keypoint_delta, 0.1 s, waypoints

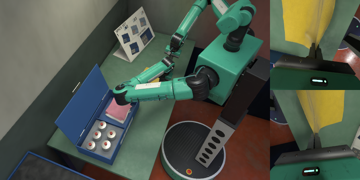R 255 1140 1182, -13 99 2, -92 -13 38, 2. L 176 1167 987, -11 99 8, 92 13 -36, 2. Base. Camera 2135, -1 78 62, 100 1 0

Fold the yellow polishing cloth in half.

R530532488496499502504501498 L525532489502499500510501496 B500500500
